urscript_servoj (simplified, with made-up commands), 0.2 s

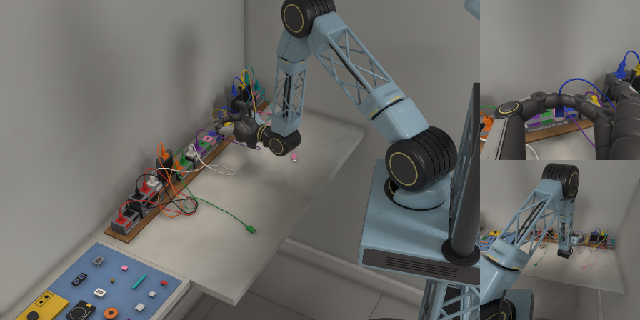R joints 37 57 3 121 -10 -78 96, 721 -407 968, 89 -43 -15, -45 -89 -12, 0, tips 0 -11 159, 30 95 176, 0 8 161, -30 95 176. Torso joints 591. Base. Camera 122 1434 2290, 22 -76 -61, -96 -27 -2
servoj([0.6504, 0.9905, 0.0445, 2.1072, -0.1746, -1.3680, 1.6678])
rq_move(255)
set_thumb([0.000, -0.011, 0.159])
set_index([0.030, 0.095, 0.176])
set_middle([0.000, 0.008, 0.161])
set_ring([-0.030, 0.095, 0.176])
set_torso([0.591])
set_base([0.000, 0.000, 0.0000])

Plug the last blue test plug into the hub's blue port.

servoj([0.6358, 1.1385, 0.0454, 1.9542, -0.1897, -1.5485, 1.6214])
set_thumb([0.000, 0.010, 0.143])
set_middle([0.000, -0.026, 0.133])
set_base([0.000, 0.000, 0.0002])
